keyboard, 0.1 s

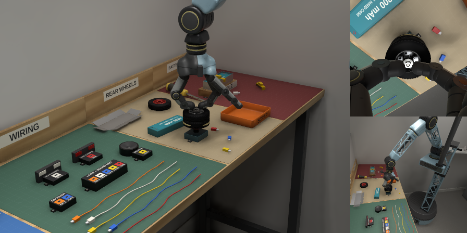R 56 612 1511, 0 100 0, 99 0 14, 9, tips 0 -18 158, 30 122 159, 0 15 160, -30 125 157. Base. Camera 712, -1 39 92, 100 2 0

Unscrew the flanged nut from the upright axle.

> e2 x9 thumb 0 2 0 middle 0 -2 0
